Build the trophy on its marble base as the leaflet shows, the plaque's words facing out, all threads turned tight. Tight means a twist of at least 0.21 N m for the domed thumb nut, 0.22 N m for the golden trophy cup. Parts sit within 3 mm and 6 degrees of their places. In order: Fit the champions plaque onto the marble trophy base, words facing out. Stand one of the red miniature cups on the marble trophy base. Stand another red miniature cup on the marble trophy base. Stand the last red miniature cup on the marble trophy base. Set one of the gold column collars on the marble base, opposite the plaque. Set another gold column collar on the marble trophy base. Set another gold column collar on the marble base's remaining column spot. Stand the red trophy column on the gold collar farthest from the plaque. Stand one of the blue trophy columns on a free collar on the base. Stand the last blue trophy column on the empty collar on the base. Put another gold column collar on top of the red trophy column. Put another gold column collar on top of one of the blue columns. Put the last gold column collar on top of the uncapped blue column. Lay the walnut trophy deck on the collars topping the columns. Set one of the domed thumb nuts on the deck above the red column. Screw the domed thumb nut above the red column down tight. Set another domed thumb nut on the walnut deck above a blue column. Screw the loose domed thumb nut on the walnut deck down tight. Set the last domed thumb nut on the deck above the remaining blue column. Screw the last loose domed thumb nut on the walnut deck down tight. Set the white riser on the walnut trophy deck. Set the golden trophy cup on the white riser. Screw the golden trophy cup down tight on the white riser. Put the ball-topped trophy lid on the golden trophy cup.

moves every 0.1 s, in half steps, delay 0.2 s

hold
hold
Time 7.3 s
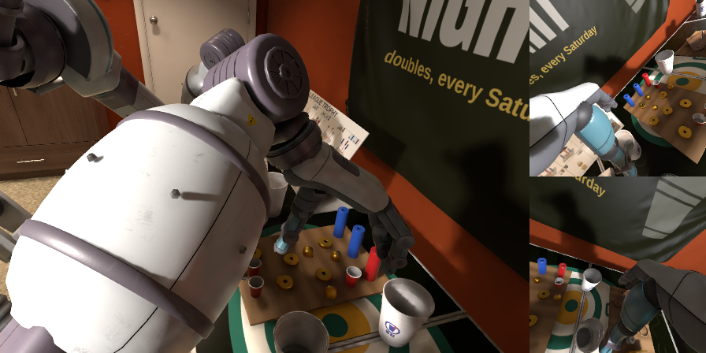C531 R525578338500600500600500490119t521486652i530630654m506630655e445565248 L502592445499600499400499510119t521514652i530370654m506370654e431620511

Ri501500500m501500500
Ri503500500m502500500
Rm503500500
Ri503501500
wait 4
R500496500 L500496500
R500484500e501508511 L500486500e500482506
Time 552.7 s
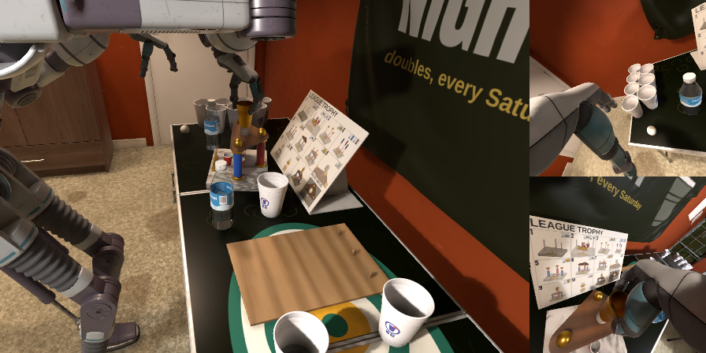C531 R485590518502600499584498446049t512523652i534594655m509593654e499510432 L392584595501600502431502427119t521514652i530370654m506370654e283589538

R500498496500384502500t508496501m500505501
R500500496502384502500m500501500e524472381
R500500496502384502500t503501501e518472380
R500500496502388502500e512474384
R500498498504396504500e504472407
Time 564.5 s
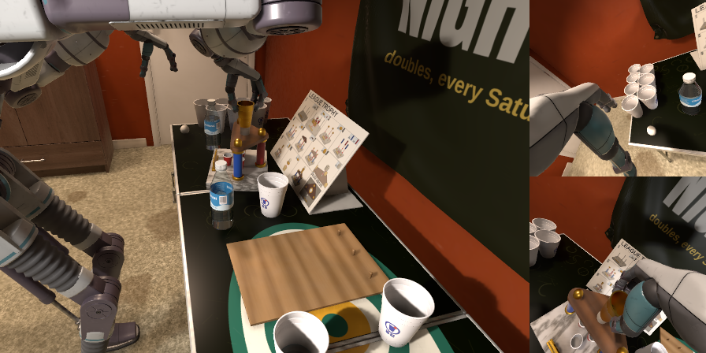C531 R484590518501600501591498541046t516525653i535590654m509593655e506503406 L392584595501600502431502427119t521514652i530370654m506370654e283589538

hold
Rt500499500i500500499m500500499
Rt500497500i500502500m500502500
Rt502493500i499507500m500506500
Rt504492500i498510500m500508499
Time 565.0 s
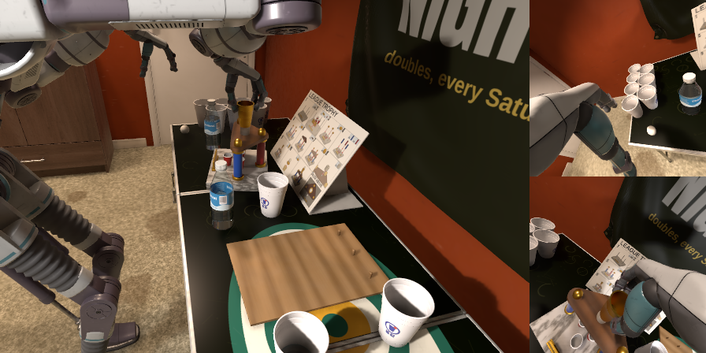C531 R484590518501600501592498540050t514523653i536592655m509595655e506503406 L392584595501600502431502427119t521514652i530370654m506370654e283589538

Rt505494500i498508500m500504499
Rt504497500i499503500
Rt503499500
R500498500i500499500m500499500
R500490500
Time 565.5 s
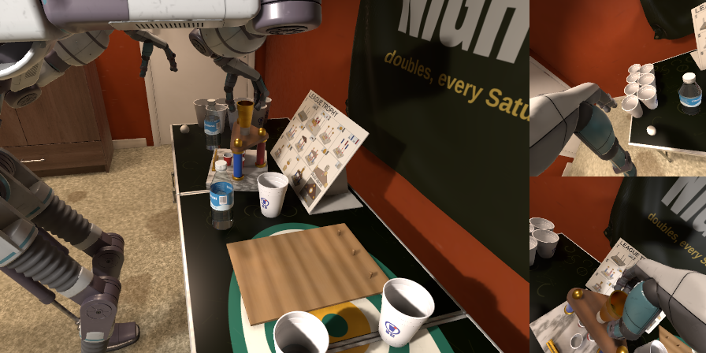C531 R484590518501600501592498539066t519515653i534602654m509602654e506503406 L392584595501600502431502427119t521514652i530370654m506370654e283589538

R500476500e500480496
R501454494e499466488
R505438485t501502500i500498500m500498500e500458476
R510446459t501505500i500495500m500495500e503464449
R519464430i500498500m500498500e504472423
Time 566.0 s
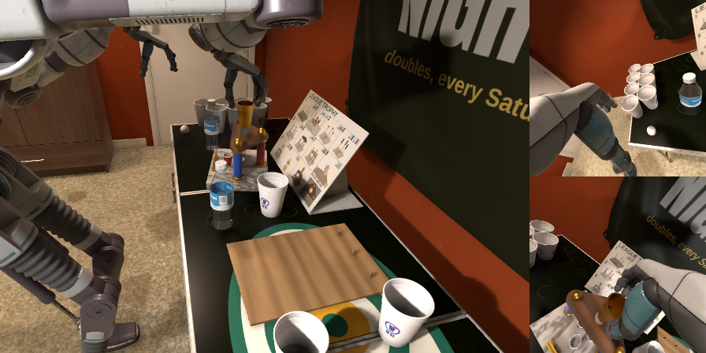C531 R484585518502600501592498539065t521515653i534601654m509601654e506499406 L392584595501600502431502427119t521514652i530370654m506370654e283589538

R528492399t500501500e505492393
R532512380500498500500t500500501i500499500m500499500e501502371
R533524372t500507500i500495500m500496499e493506360
R535522372500498502500t500501500i500499500m500499500e483508355
R533526372498498502500t500504500i500498500m500498500e474512352
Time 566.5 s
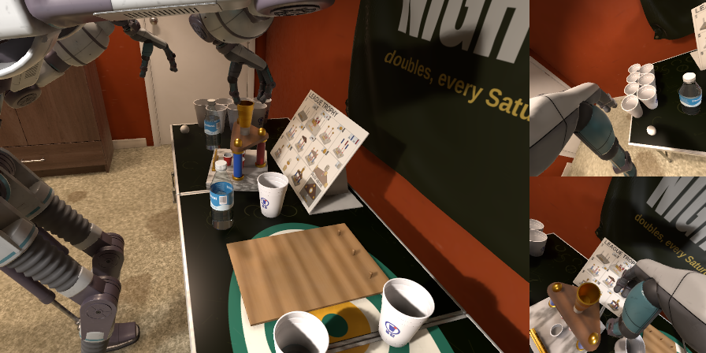C531 R490578498502600501592498540059t522519653i534598654m509598654e506494383 L392584595501600502431502428119t521514652i530370654m506370654e283589538

R533526370498498500500t500497500i500501500m500501501e464514349
R533522372e453514354
R533526370e442514351
R533524372500498500500t500499500e431510356
R533526372e419518358
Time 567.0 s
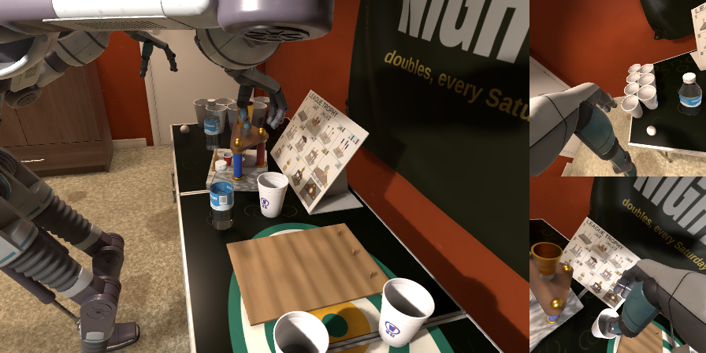C531 R498584464502600501591498541055t521521653i534596655m509596655e499498344 L392584595501600502431502427119t521514652i530370654m506370654e283589538

R533522372e410516367
R535522372498498500500e400518372
R533526370e393522380
R535522372e391518395
R533524372500500500500e388518405
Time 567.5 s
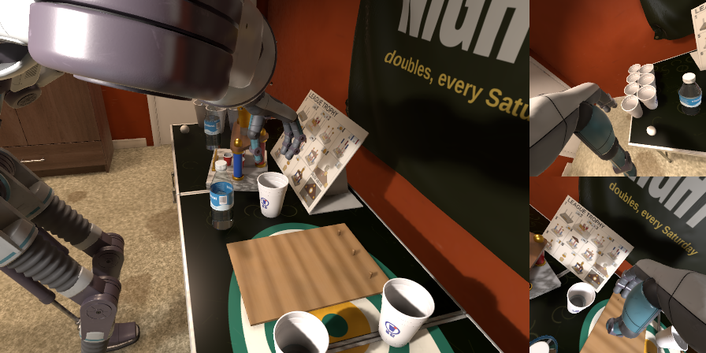C531 R507591430501600501590498543056t521520653i534596655m509596655e477502307 L392584595501600502431502427119t521514652i530370654m506370654e283589538

R533524372e384522414
R533524372500498500500e383530424
R535524372e391532439
R535526370e398526450
R535522372500500500500
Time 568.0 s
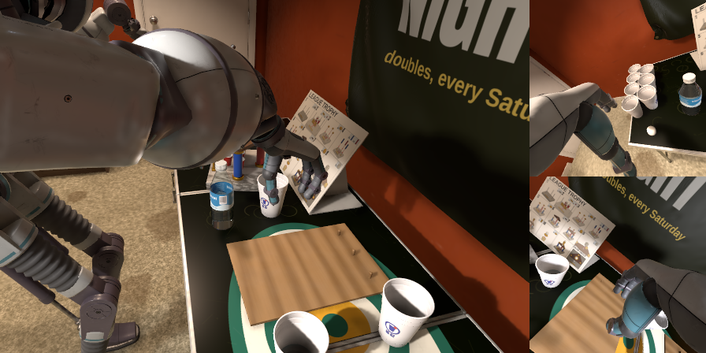C531 R516597396501600501590498544056t521520653i534596655m509596655e447508283 L392584595501600502431502428119t521514652i530370654m506370654e283589538

R533522372500498500500
R533526372
R535524370
R535524372
R533524372498498498500e461508492
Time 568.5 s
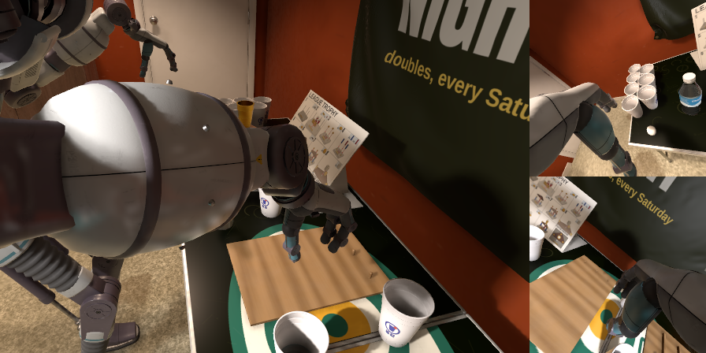C531 R525603363501600501589499546056t521520653i534596655m509596655e424513273 L392584595501600502431502427119t521514652i530370654m506370654e283589538

R533524372e469510493
R533524370e479508496
R533524370500498500500e494504499
R533524372e504502502
R533526374e512502503
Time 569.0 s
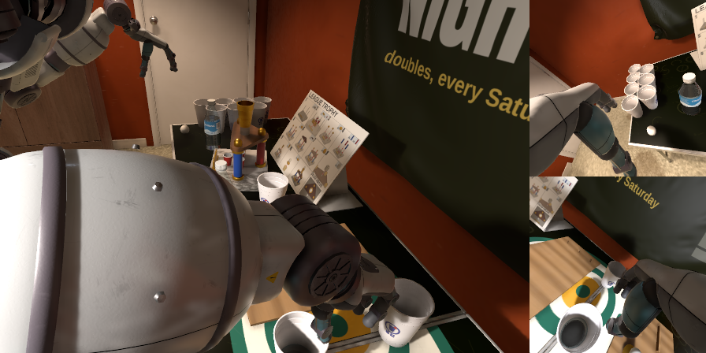C531 R534610329501600501589498547056t521520653i534596655m509596655e415515270 L392584595501600502431502427119t521514652i530370654m506370654e283589538

R532530384498498498500
R526542399
R519554430
R510566461
R504560483498500500500
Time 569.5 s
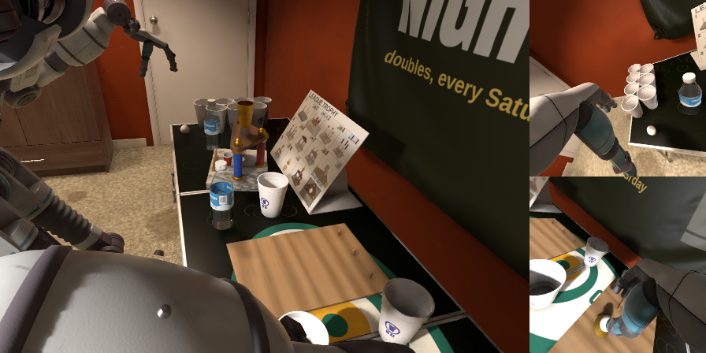C531 R542617297502600502588498548056t521520653i534596655m509596655e419515271 L392584595501600502431502427119t521514652i530370654m506370654e283589538

R502544496
R500522502
R498508502
hold
hold
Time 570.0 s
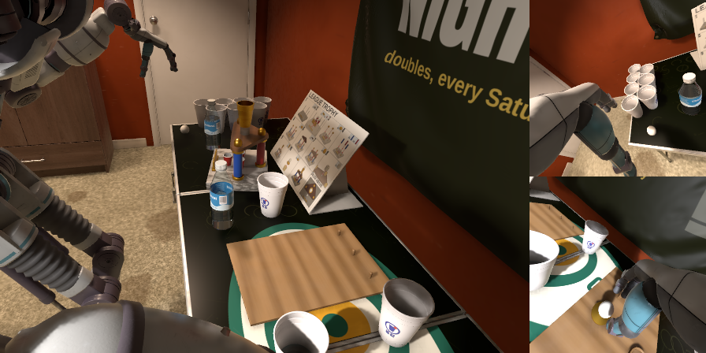C531 R544630292501600501588498548056t521520653i534596655m509596655e428514274 L392584595501600502431502427119t521514652i530370654m506370654e283589538

R496508504
R493518509
R493536509
R495546509
R498542504
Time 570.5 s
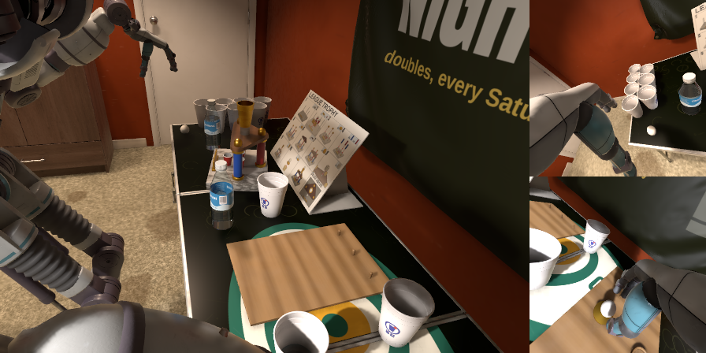C531 R543632293501600501588499548056t521520653i534596655m509596655e428514274 L392584595501600502431502427119t521514652i530370654m506370654e283589538

R500528500
R500514500
hold
hold
Rt500502500i500498500m500498500
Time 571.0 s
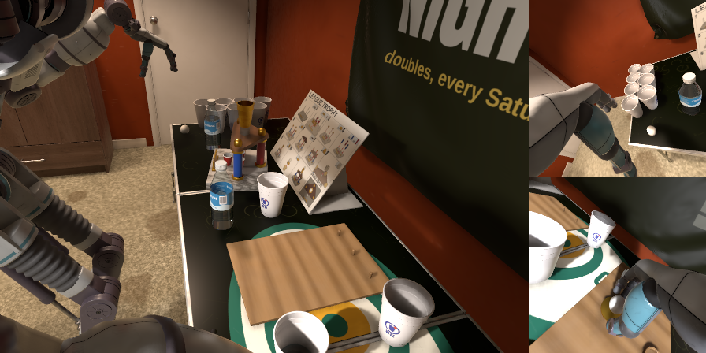C531 R542641294501600501588499548056t521520653i534596655m509596655e433515276 L392584595501600502431502427119t521514652i530370654m506370654e283589538

Rt500505500i500495500m500494500
Rt500508500i500492500m500491500
Rt500511500i500490500m500489500
Rt500511500i500489500m500489500
Rt500509500i500495500m500494499
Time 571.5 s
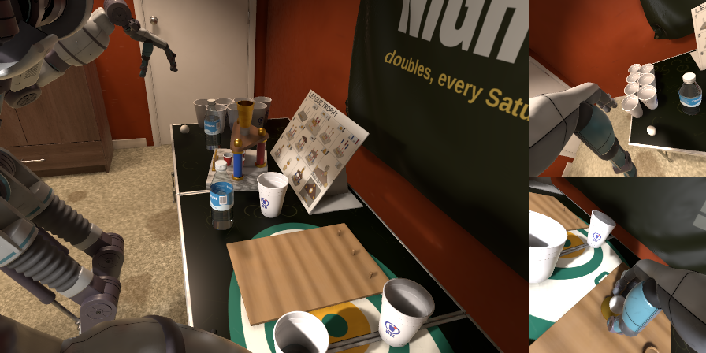C531 R542641294501600501588498548044t522525653i534590655m509590655e433515276 L392584595501600502431502427119t521514652i530370654m506370654e283589538

Rt500497500m500499499
Rt500504498i499498499m500497498
Rt501509498i499495499m499494498
Rt501515497i499494499m499492498
hold
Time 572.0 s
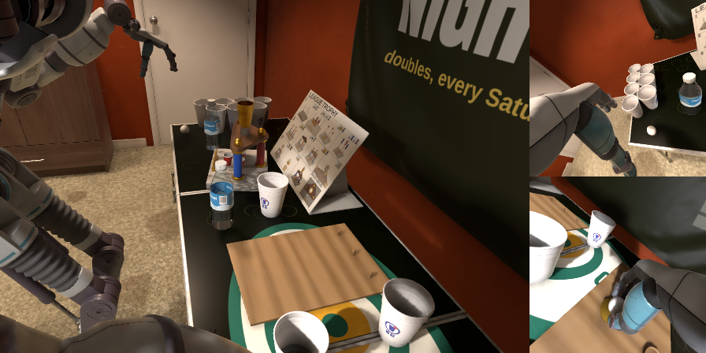C531 R542641294501600501588498548034t522529653i534584654m509584654e433515276 L392584595501600502431502427119t521514652i530370654m506370654e283589538

Rt501514497i499493498m500492498
hold
hold
R500484500
R500464502
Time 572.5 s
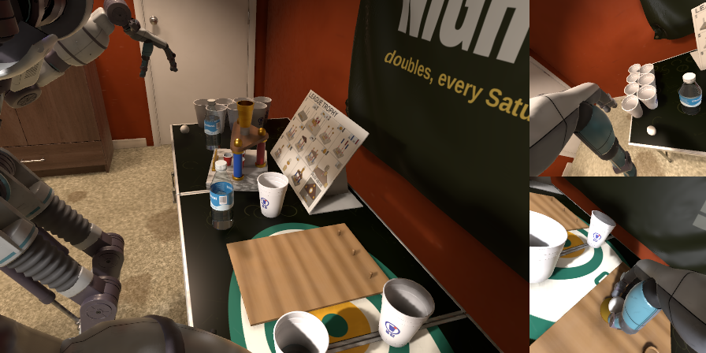C531 R542641294501600501588498548032t522530653i533583654m509583655e433515276 L392584595501600502431502427119t521514652i530370654m506370654e283589538

R499432506
R496408517e441492478
R488402539e442486480 Le500498500
R481412568e450486483
R474428601
